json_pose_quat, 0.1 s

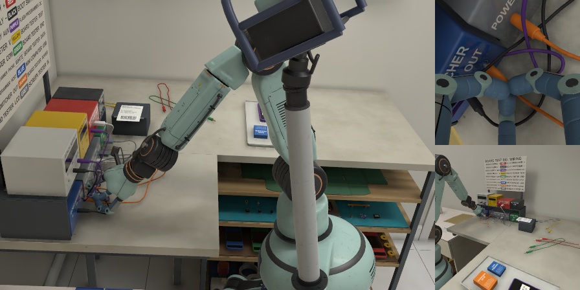R 468 214 878, 69 9 -72, -67 -33 -67, 0, tips 0 -6 129, 8 4 133, -8 4 133. Base. Camera -117 1117 1683, 24 -83 -51, -95 -31 6
{"arm": {"position": [0.468, 0.214, 0.878], "rotation": [0.247, -0.766, 0.524, -0.279], "gripper": 0.000, "thumb": [0.000, -0.006, 0.129], "index": [0.008, 0.004, 0.133], "middle": [-0.008, 0.004, 0.133]}, "base": [0.000, 0.000, 0.000]}

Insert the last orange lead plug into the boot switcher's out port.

{"arm": {"position": [0.474, 0.215, 0.878], "rotation": [0.247, -0.767, 0.523, -0.279], "thumb": [0.000, -0.001, 0.126], "index": [-0.009, -0.005, 0.120], "middle": [0.008, -0.005, 0.120]}}
